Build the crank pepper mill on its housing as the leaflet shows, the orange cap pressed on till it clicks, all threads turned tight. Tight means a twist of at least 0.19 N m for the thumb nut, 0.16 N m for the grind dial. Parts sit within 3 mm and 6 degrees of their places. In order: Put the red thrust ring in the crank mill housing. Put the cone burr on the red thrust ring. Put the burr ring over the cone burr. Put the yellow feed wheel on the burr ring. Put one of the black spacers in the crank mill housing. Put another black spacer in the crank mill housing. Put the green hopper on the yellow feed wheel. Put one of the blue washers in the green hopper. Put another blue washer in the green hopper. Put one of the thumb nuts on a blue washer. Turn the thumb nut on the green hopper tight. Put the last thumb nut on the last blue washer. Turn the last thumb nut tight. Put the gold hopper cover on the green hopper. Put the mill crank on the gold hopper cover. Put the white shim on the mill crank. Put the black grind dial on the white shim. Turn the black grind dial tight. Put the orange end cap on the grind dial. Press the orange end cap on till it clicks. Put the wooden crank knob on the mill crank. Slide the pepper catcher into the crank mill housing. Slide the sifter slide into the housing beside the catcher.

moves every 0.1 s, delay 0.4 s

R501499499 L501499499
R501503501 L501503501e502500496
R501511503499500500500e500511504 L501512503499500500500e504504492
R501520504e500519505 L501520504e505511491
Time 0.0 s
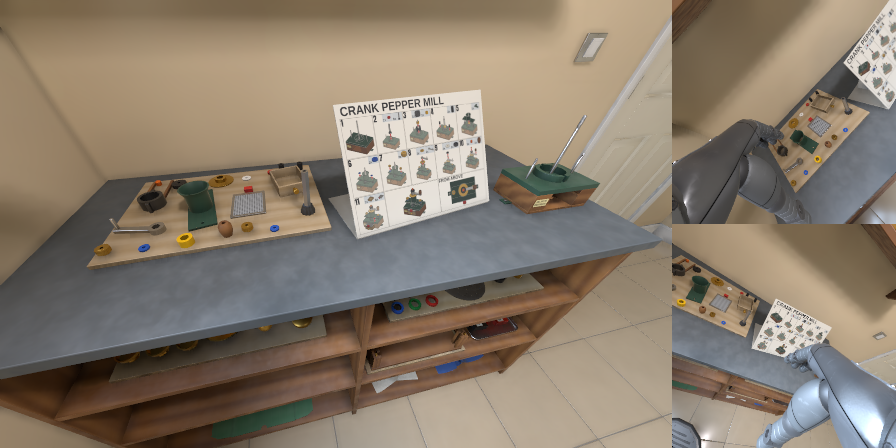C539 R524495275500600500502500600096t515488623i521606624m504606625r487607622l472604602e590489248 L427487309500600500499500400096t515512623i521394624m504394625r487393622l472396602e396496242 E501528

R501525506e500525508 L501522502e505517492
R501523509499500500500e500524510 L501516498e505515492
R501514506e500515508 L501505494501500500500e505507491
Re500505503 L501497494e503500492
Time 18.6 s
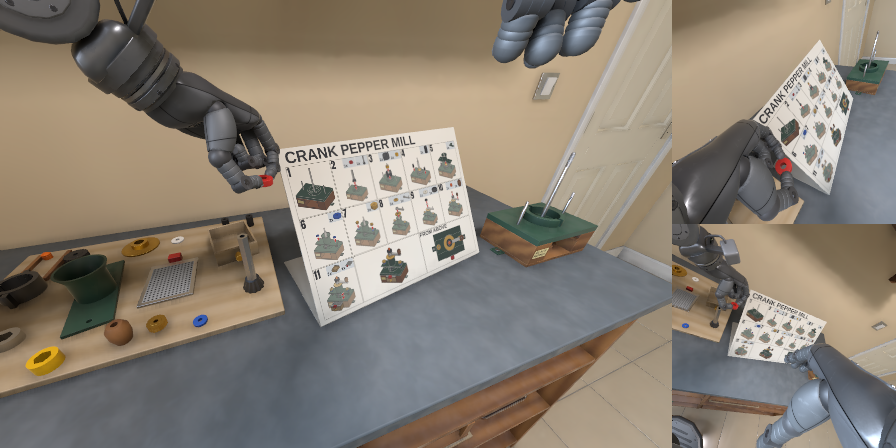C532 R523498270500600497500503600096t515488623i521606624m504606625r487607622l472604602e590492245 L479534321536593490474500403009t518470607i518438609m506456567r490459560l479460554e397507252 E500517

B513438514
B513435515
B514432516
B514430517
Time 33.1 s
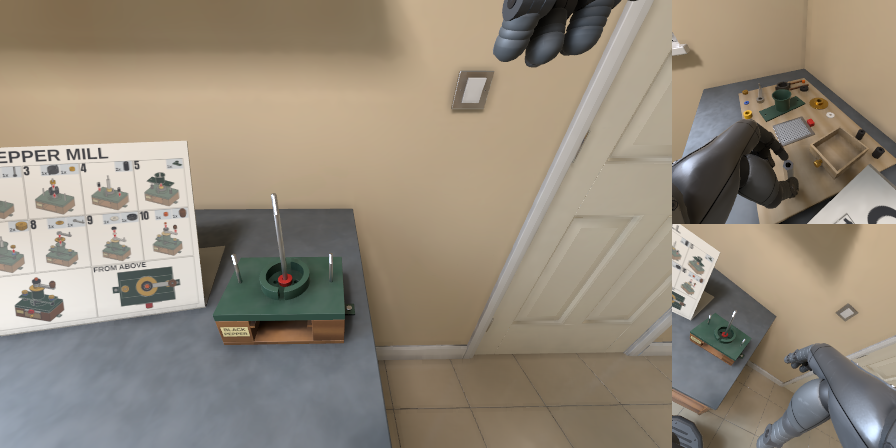C532 R524498270500600497500503600096t515488623i521606624m504606625r487607622l472604602e590492245 L316556334501585552600500499014t515474624i515433625m506457574r490460566l478461560e373531237 E500517

hold
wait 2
L494507500501499500500
L489517501
L490526501
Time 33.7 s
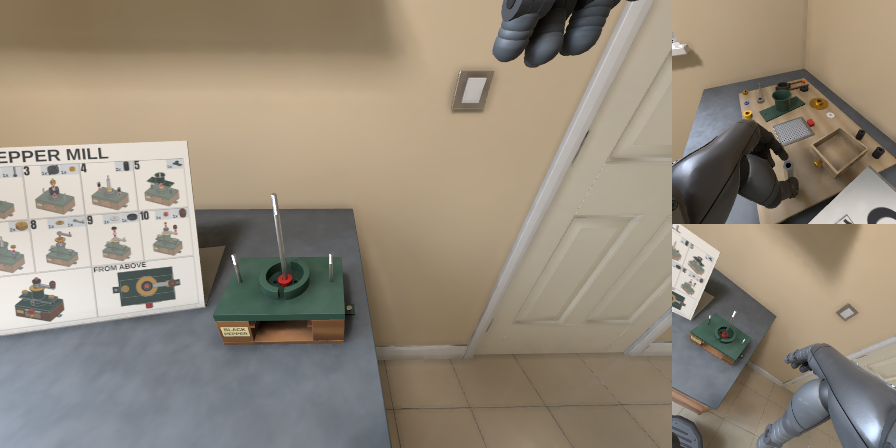C532 R524498270500600497500503600096t515488623i521606624m504606625r487607622l472604602e590492245 L316556334501585552600500499014t515474624i515433625m506457574r490460566l478461560e373531237 E500517

L496528500
L501524499
L502517498
L502507499
hold
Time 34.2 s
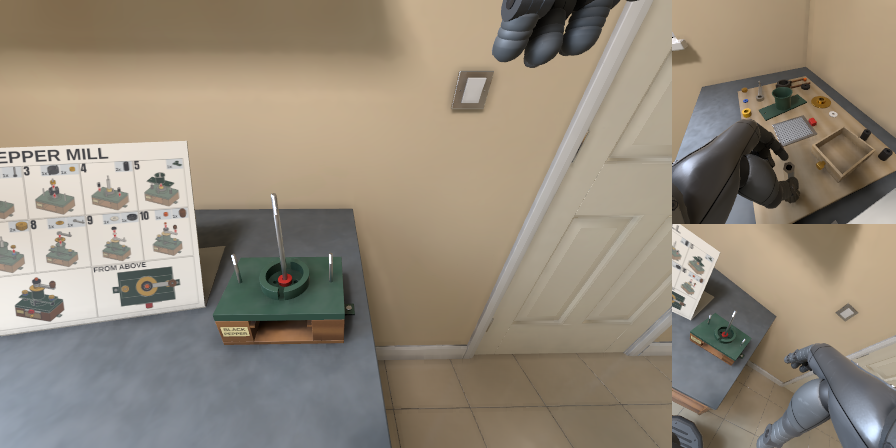C532 R524498270500600497500503600096t515488623i521606624m504606625r487607622l472604602e590492245 L313562335501585553600500500014t515474624i515433625m506457574r490460566l478461560e372533238 E500517

L501499499
hold
hold
Lt500495500i500504500
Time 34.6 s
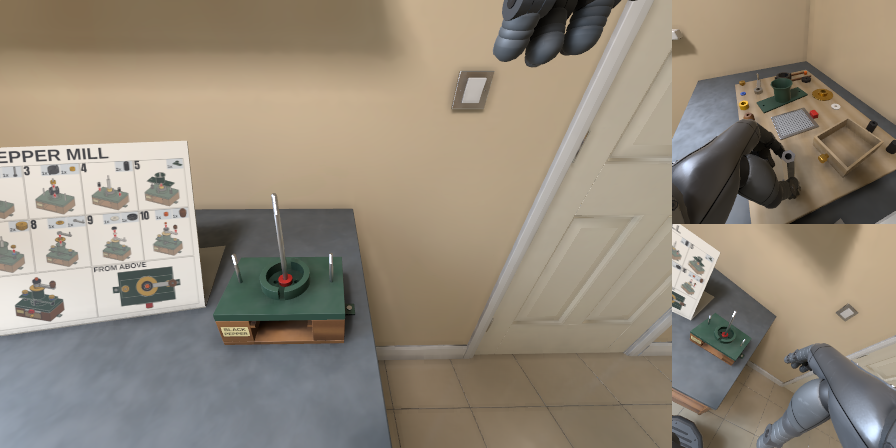C532 R524498270500600497500503600096t515488623i521606624m504606625r487607622l472604602e590492245 L313570335500585553600500500014t515474624i515433625m506457574r490460566l478461560e371536236 E500517

hold
Li500504500
Lt500496500i500505500
Lt500497500i500505500
Lt500496500i500505500
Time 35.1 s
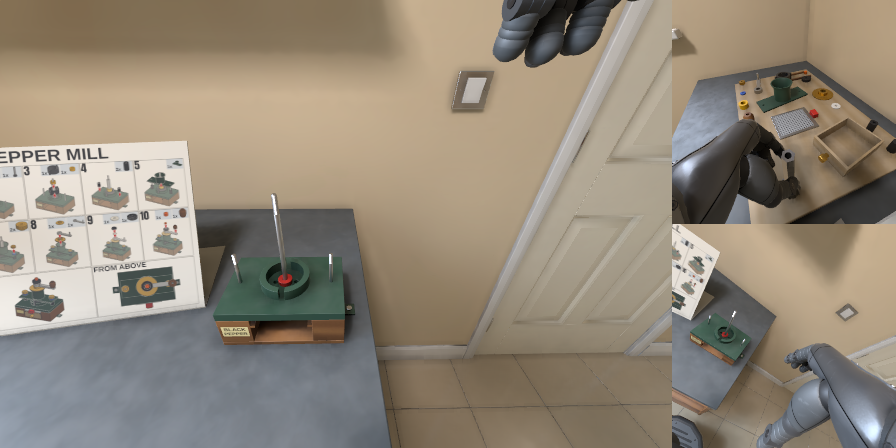C532 R524498270500600497500503600096t515488623i521606624m504606625r487607622l472604602e590492245 L313570335500585553600500500011t515472624i515434625m506457574r490460566l478461560e371536237 E500517

Lt500500499i500502500
Lt501492497i502508497m500500499r500500499l500500499
Lt502483494i503516493m500500497r500500497l501500497
Lt502477492i504521491
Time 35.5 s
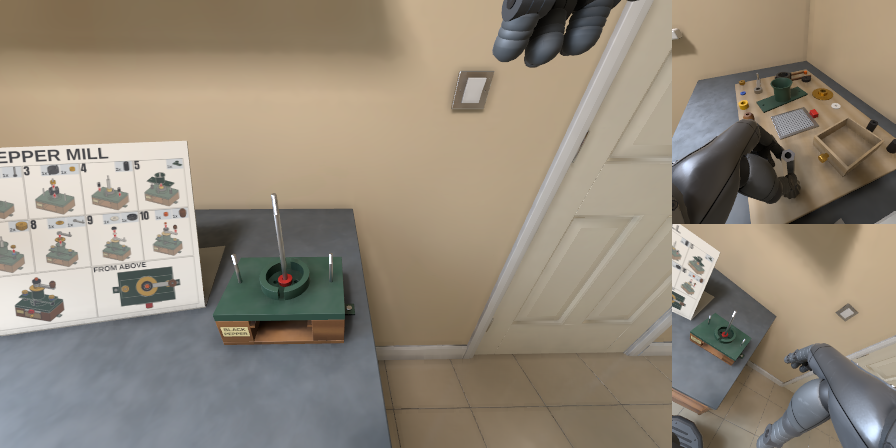C532 R524498270500600497500503600096t515488623i521606624m504606625r487607622l472604602e590492245 L313570335500585553600500500005t515468624i515439626m506457574r490460566l478461560e371536237 E500517

L501494499m500500497r500500497
L502487499m500500497r500500497l501500498
L503475498m500500497l501500498
L507461496501501501500t506480493m500500497r500500497l500500498
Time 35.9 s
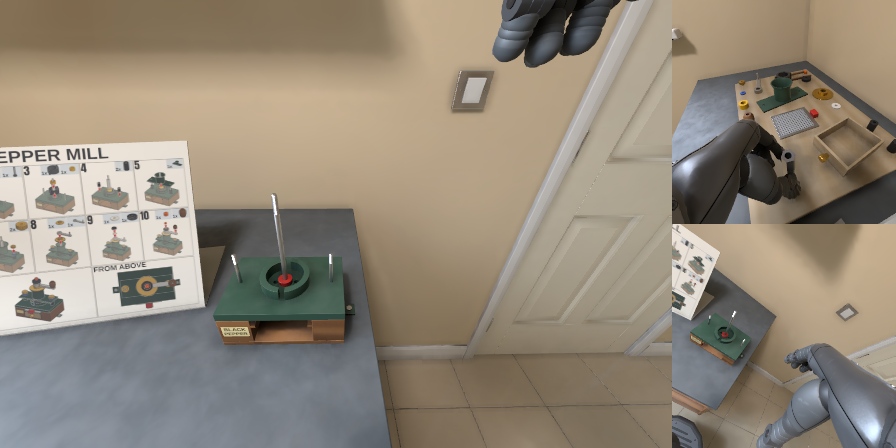C532 R524498270500600497500503600096t515488623i521606624m504606625r487607622l472604602e590492245 L313570335500585553600500500003t515467624i516441625m506457573r490460564l479461558e371536236 E500517

L511449494501502501500i500521491m500500497r500500497l500500498
L514442493500503500500
L516439492500503500500t507480492m500500497r500499497l500499498
L516438492500503500500
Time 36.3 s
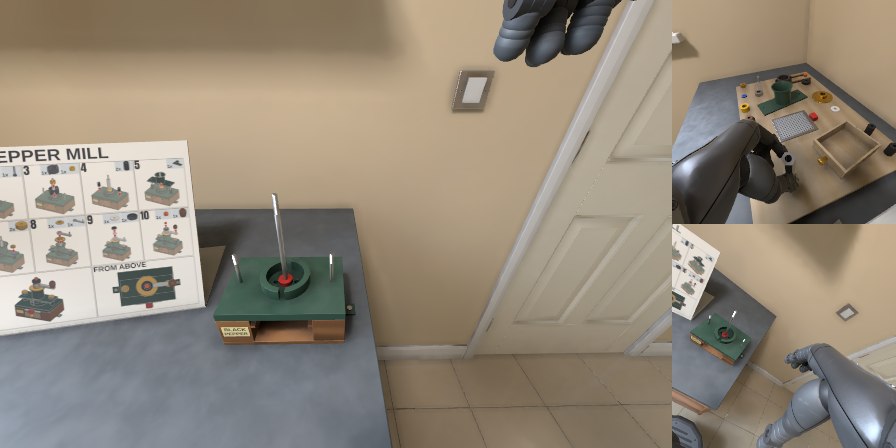C532 R524498270500600497500503600096t515488623i521606624m504606625r487607622l472604602e590492244 L314563334500585553600500499002t512465623i519441625m506457569r490460561l479461555e372533236 E500517

L516438492500503500500i504520492m500500497l500499498
L517439492500503500500
L521441492500505500500t502480492m500499498r499499499l500499499
L527445490500507500500i501522491
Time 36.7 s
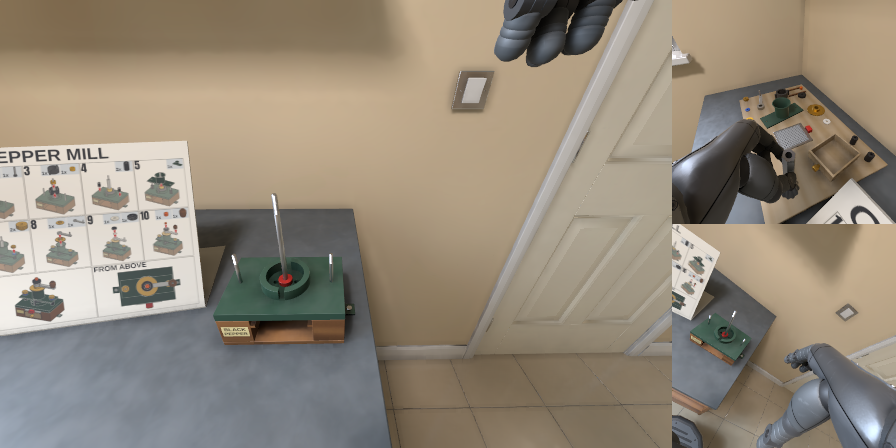C532 R524498270500600497500503600096t515488623i521606624m504606625r487607622l472604602e590492244 L319540332502584554600500495002t517466624i516441625m507456565r491459557l479460552e375525236 E500517

L536454489500511500500
L546465487500515500500m500499500r500498499l500499500
L553478487500518500500
L557488486500520500500
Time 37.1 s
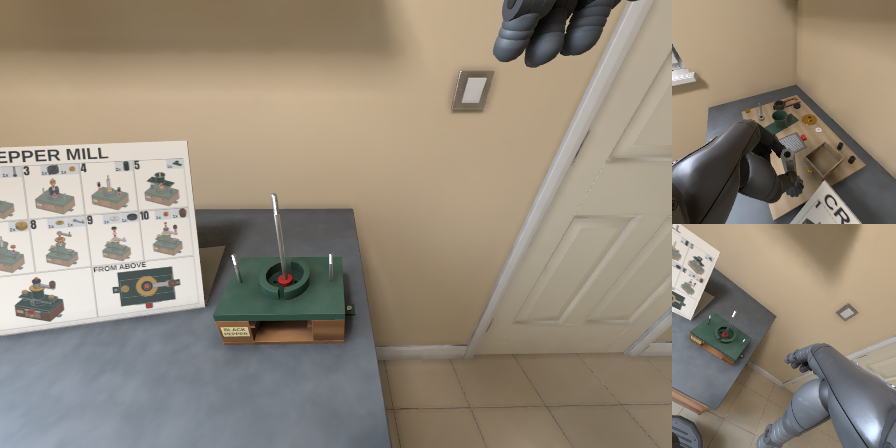C532 R524498270500600497500503600096t515488623i521606624m504606625r487607622l472604602e590492244 L325520329505585553600500490002t516465624i519440625m507456563r490459556l478459551e381518239 E500517

L559495487500521500500
L559498488500522500500
L560499488500522499500
L560499488500521499500
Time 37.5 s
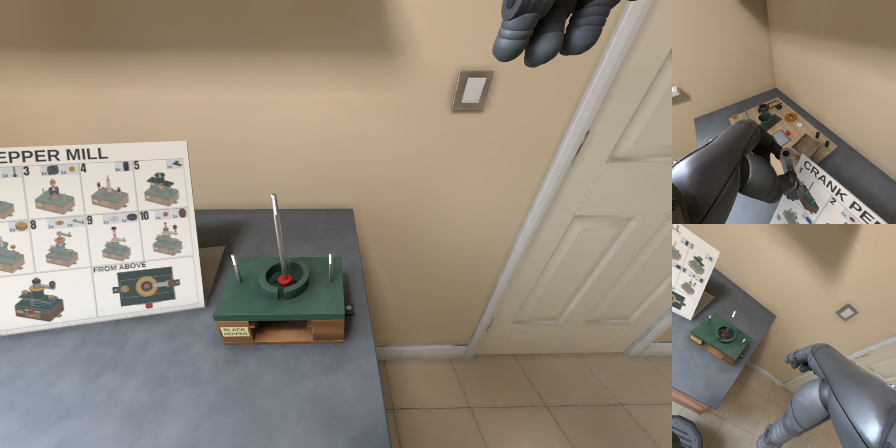C532 R523498270500600497500503600096t515488623i521606624m504606625r487607622l472604602e590492245 L347508324517585550594500467003t516465624i516440625m507455563r490457556l478458551e381513230 E500517

L561499488500522499500
L560499488500522500500
L560499490500522499500
L559498492500522499500
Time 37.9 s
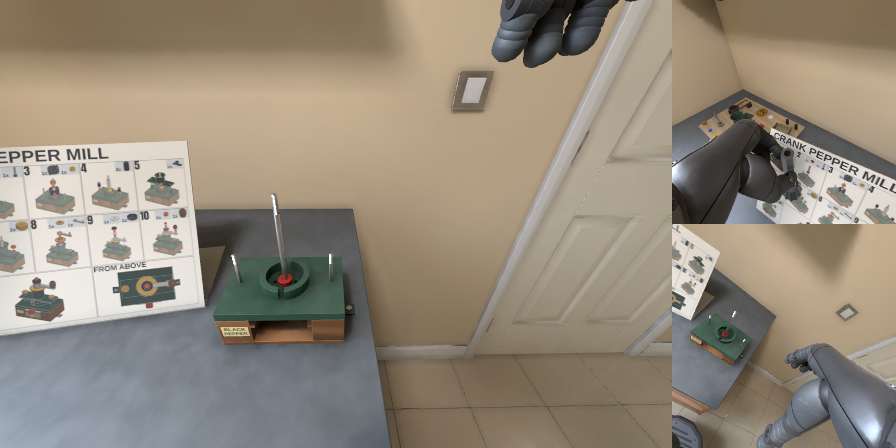C532 R524498270500600497500503600096t515488623i521606624m504606625r487607622l472604602e590492245 L370508319531585543581500441003t516465624i516440625m507455563r490457556l478458551e377517222 E500517

L558498495500521499500
L558498498500521500500e502498510
L557499501500521500500e504496513
L556499504500522499500
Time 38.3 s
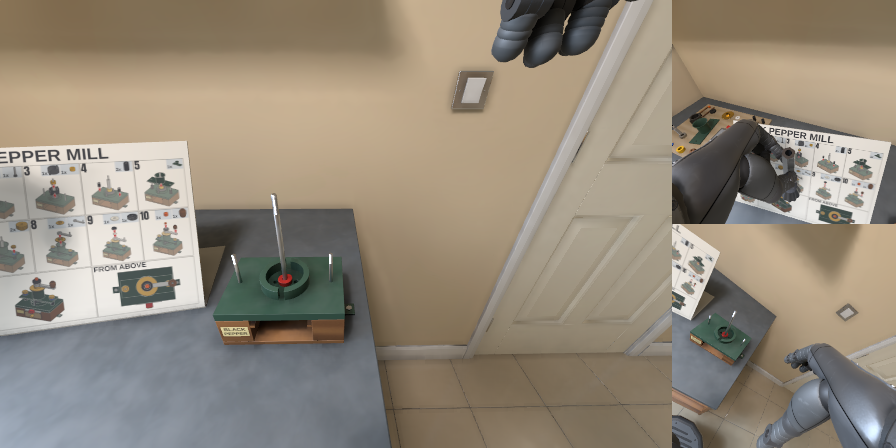C532 R524498270500600497500503600096t515488623i521606624m504606625r487607622l472604602e590492245 L394508315542585532560500420003t516465624i516440625m507455563r490457556l478458551e376519221 E500517

L556499506500522499500
L556498508500522499500
L555498508500521499500t502481493
L555498509500521499500
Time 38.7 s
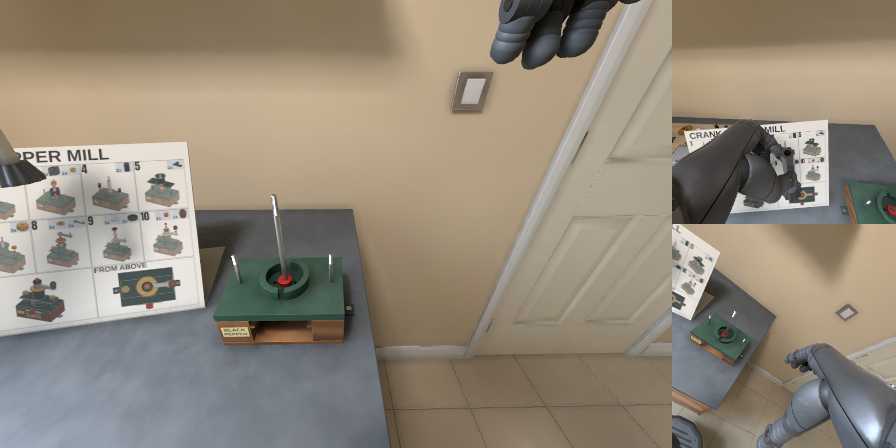C531 R523499270500600497500503600096t515488623i521606624m504606625r487607622l472604602e590492245 L413508315548585521539500408003t516465624i516440625m507455563r490457556l478458551e377518224 E500517

L554498508500521499500
L555498509501521500500
L555498508501520500500
L556498508500521500500
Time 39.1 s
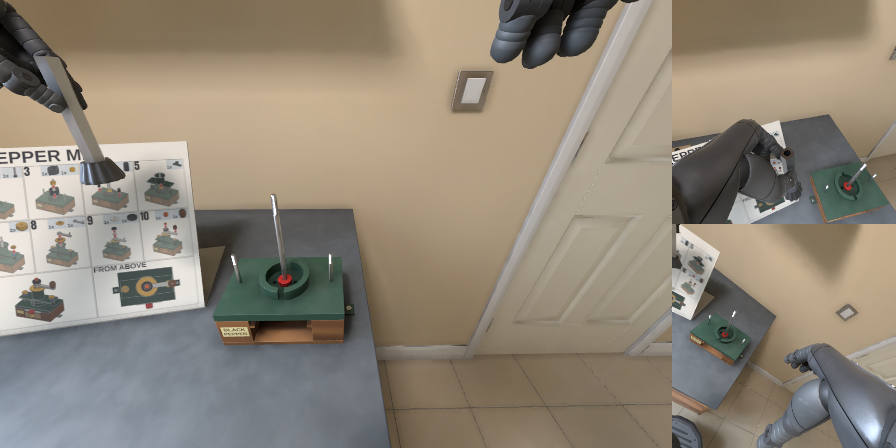C532 R523498270500600497500503600096t515488623i521606624m504606625r487607622l472604602e590492245 L438508317553585503506500400003t516466624i516441625m507455563r490457556l478458551e383512233 E500517

L556499507500521499500e526498539
L555500508500521499500e527504543
L547504507500517499500e523509540
L534508504500513500500e516510529
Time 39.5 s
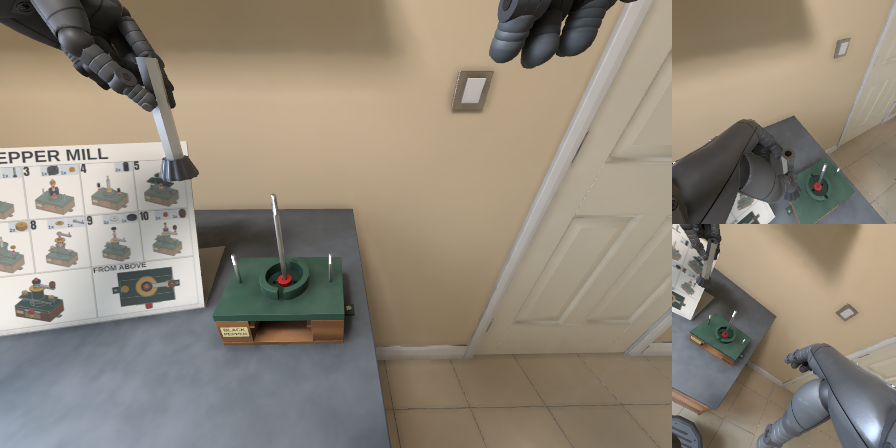C532 R523498270500600497500503600096t515488623i521606624m504606625r487607622l472604602e590492245 L459508320551585488478500403003t516466624i516441625m507455563r490457556l478458551e392507245 E500517

L520508501500508500500
L509503499
L502499499
hold
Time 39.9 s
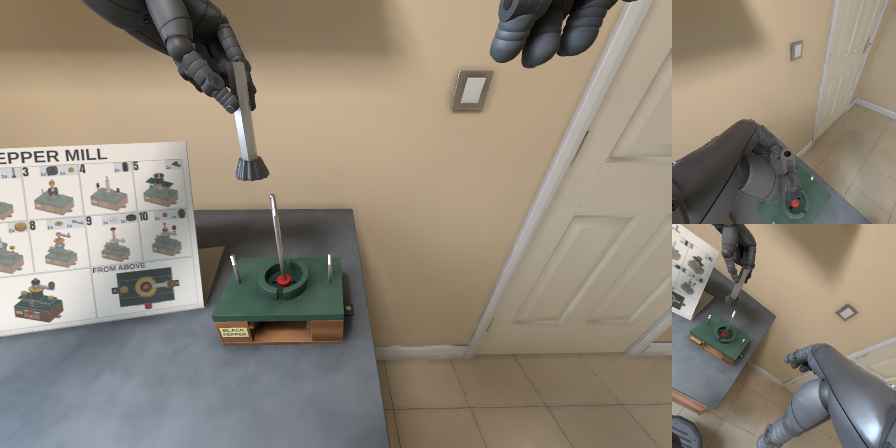C532 R523499270500600497500503600096t515488623i521606624m504606625r487607622l472604602e589492244 L477510323547585475455499411003t516466624i516441625m507455563r490457556l478458551e401509260 E500517

hold
hold
hold
Lt501480493
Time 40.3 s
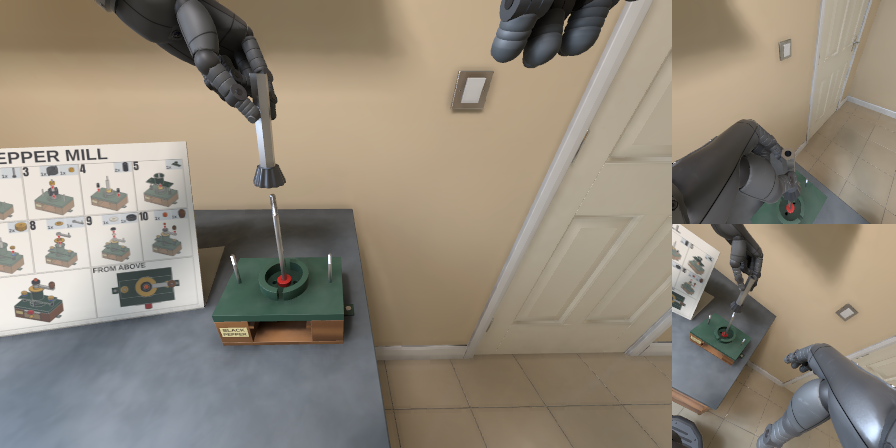C532 R523498270500600497500503600096t515488623i521606624m504606625r487607622l472604602e589492244 L480511323546585474452500412003t516466624i516441625m507455563r490457556l478458551e402510262 E500517

L500499499
hold
hold
L500499499501500499500
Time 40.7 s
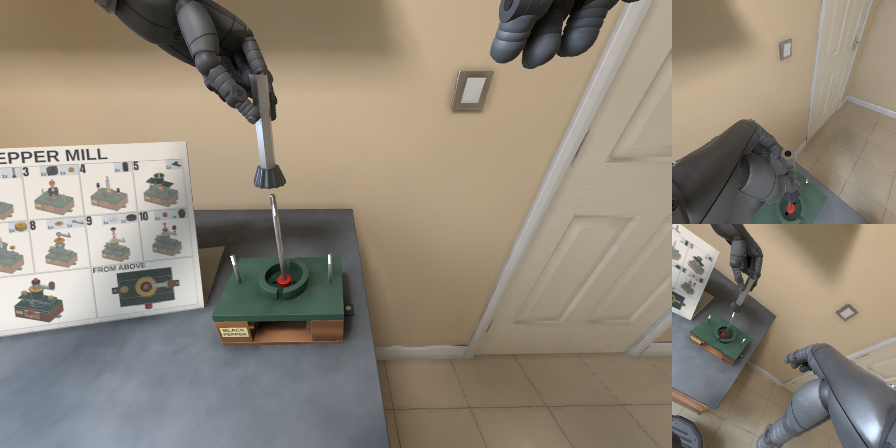C532 R523498270500600497500503600096t515488623i521606624m504606625r487607622l472604602e589492244 L480511323547585474452499412003t516466624i516441625m507455563r490457556l478458551e402510262 E500517

L500501499502500499500
L499503499502500499500
L499505498502501499500
L499505499502501499500
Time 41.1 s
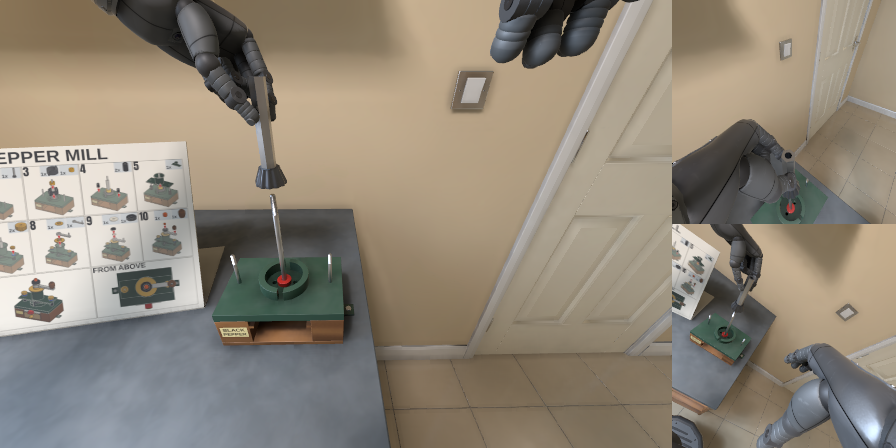C532 R523498270500600497500503600096t515488623i521606624m504606625r487607622l472604602e589492244 L480512323547585474452500412003t515466624i516441625m507455563r490457556l478458551e402510262 E500517

L500504499502501499500
L500503499502500499500
L500503498
L500503498
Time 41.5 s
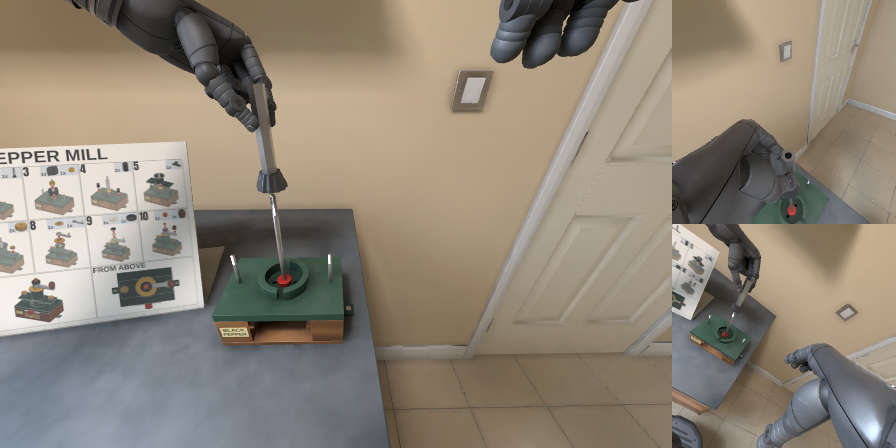C532 R523498270500600497500503600096t515488623i521606624m504606625r487607622l472604602e589492244 L479514323548584476451503413003t515466624i516441625m507455563r490457556l478458551e400512261 E500517

L500502499
L500503499
L501498499
hold
